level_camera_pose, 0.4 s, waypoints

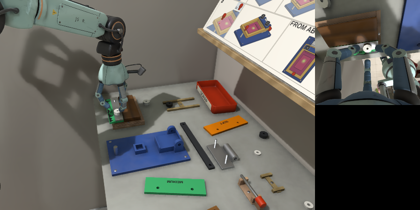R -137 451 726, 1 100 -1, -39 0 -92, 43, tips 0 -29 147, 26 15 147, -26 15 147. Base. Camera 523, 0 53 85, 100 0 0
R466613431501600499461500408043t500500500i500500500m500500500 B500500500

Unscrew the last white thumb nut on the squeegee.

R466618431501600500456500410036t500501500i499499500m501500500
